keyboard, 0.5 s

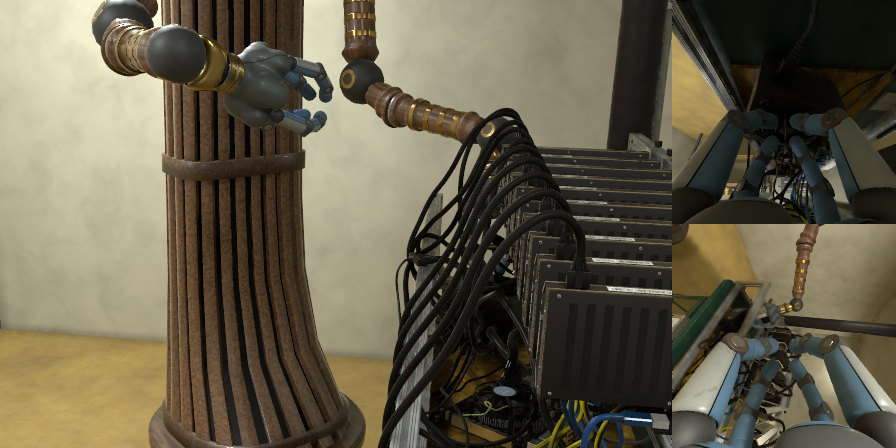R -35 160 1377, 65 31 69, 66 -67 -32, 29, tips 0 -25 179, 24 0 178, 0 24 179, -24 0 179. L 327 505 1624, -7 87 -49, 79 35 51, 32, tips 0 26 179, 25 0 179, 0 -25 179, -25 0 179. Camera 1392, 1 25 97, 100 -2 0

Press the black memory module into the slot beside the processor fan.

L> f1 s1 x11 thumb 0 -5 0 index -6 0 0 middle 0 5 0 ring 5 0 0
